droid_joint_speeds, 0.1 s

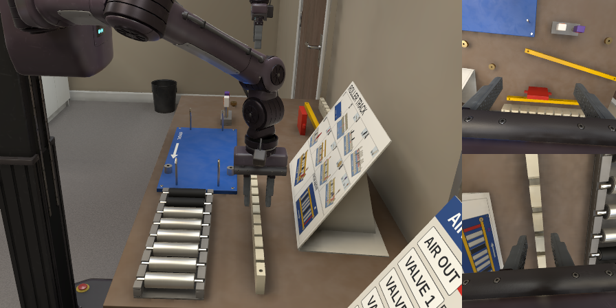R joints 98 41 -126 86 -60 8 46, 522 -268 67, 0 0 -100, -100 0 0, 36. L joints 137 41 -145 85 -73 35 123, 535 354 299, 0 0 -100, 0 100 0, 110. Torso joints 829. Base. Camera 455 -1131 573, 0 91 -42, 100 1 3

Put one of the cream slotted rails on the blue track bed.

[-0.17, -0.05, -0.01, -0.11, 0.12, -0.06, -0.03, 0.68, 0.00, 0.00, 0.00, -0.01, 0.00, 0.00, 0.00, 0.00, 0.000, 0.000, 0.000, 0.00]
